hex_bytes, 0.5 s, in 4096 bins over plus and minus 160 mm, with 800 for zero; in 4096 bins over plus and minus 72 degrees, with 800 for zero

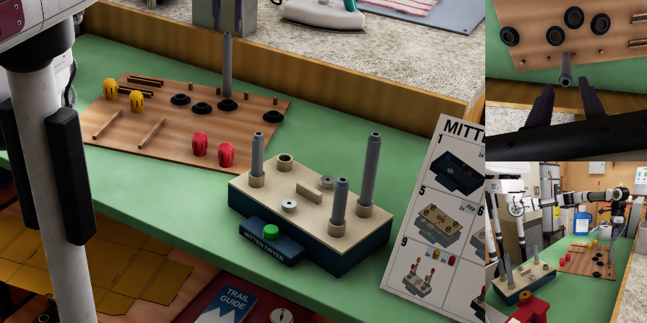R -22 582 1397, 0 100 0, -98 0 22, 35. Base. Camera 768, 1 56 83, 100 -2 0

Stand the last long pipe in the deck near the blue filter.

802801AC5800800800AED800800800
